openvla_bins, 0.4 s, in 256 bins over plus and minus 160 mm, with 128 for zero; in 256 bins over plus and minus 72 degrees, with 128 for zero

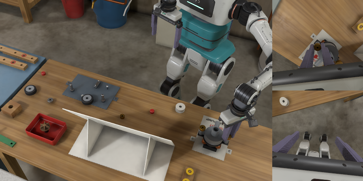R 138 -249 1449, -1 67 74, -71 -53 47, 128. L 378 186 1242, -1 67 74, -90 32 -30, 24. Base. Camera 2002, 1 -67 -74

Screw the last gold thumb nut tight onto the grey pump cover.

128 128 128 128 128 128 255 128 128 128 128 150 152 0 128 128 128
